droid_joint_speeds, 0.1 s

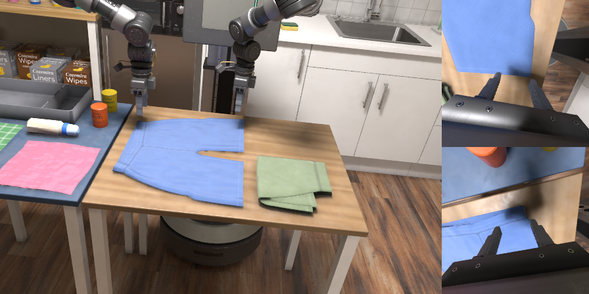R joints 99 41 -126 138 -64 -17 91, 349 -282 81, 0 0 -100, -100 0 0, 61. L joints 105 -10 -123 138 -55 -14 -50, 272 60 94, 0 0 -100, -99 15 0, 59. Torso joints 754. Base. Camera 1595 10 723, -85 0 -53, -6 99 9

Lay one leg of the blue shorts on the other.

[-0.10, -0.01, 0.01, -0.01, -0.01, -0.08, 0.00, 0.47, -0.27, -0.02, 0.02, 0.00, -0.21, -0.16, 0.34, 0.46, 0.005, 0.000, 0.000, 0.00]
